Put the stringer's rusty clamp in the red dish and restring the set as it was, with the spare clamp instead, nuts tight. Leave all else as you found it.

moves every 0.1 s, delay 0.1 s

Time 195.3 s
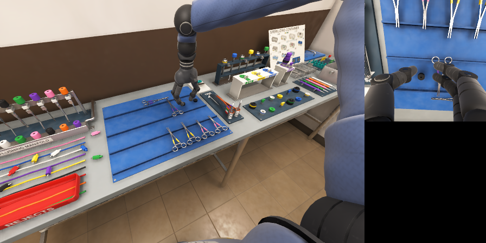C545 R506612406499600501410500455038t500469676i515529678m485529678e600493365 E486544

R549480496e540496478
R549480496
R549479497
R549481497e536500476
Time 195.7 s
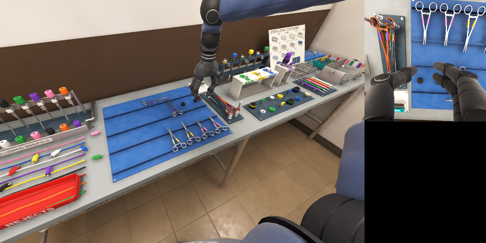C544 R529604405499600501410499455038t500469676i515529678m485529678e619491354 E486544

R550486496e535502476
R551491496e535508477
R548500497e532513480
R543509497
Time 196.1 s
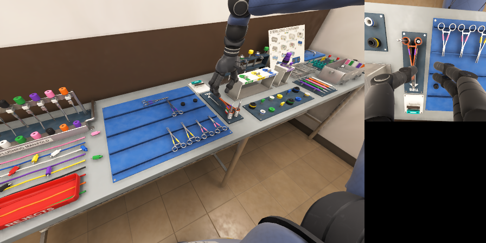C544 R551599404499600500410499455038t500469676i515529678m485529678e637493343 E486544

R528519498
R513526499
R503528499
R499524499e499510506
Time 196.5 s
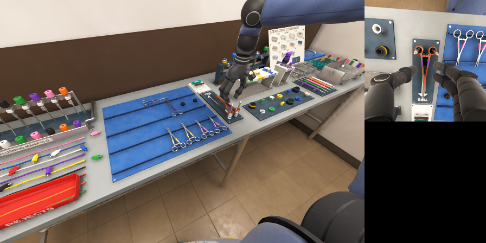C544 R562609404500600500410500456038t500469676i515529678m485529678e646500339 E486544

R499516498
R499508498
R500503498
hold
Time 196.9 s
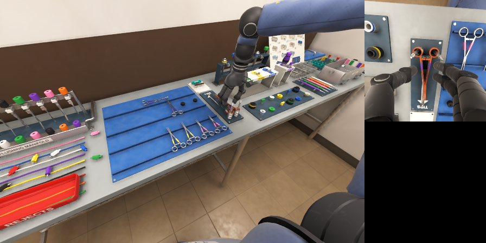C544 R562616404500600500410500455038t500469676i515529678m485529678e646503340 E486544

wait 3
R499498499
hold
R498498499
hold
hold
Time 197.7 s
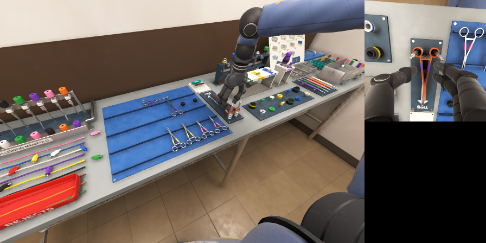C544 R562616404500600500410500455038t500469676i515529678m485529678e646503340 E486544

hold
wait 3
R500503499
R500507499
R500508498
